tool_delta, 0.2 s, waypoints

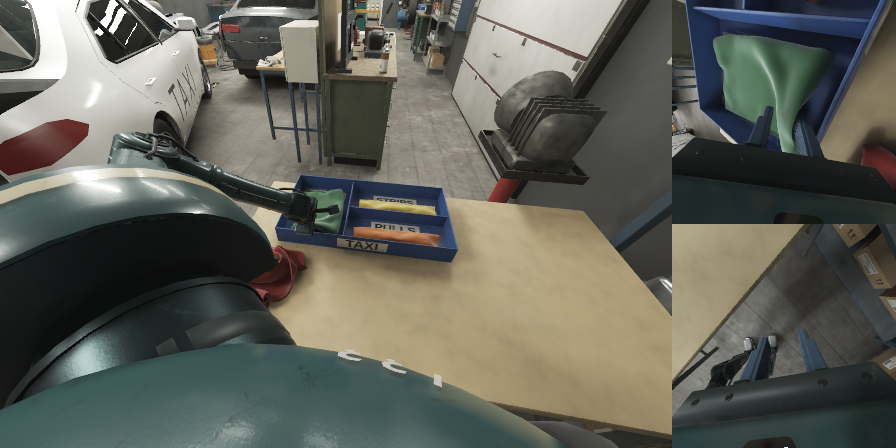R 486 515 -25, 6 100 6, 77 -1 -64, 40. L -78 561 573, 8 81 58, -13 59 -80, 31. Base. Head 45 45. Camera 627, 0 71 71, 100 0 0

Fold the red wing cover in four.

R500500500 L499497500500500500503 B500500500
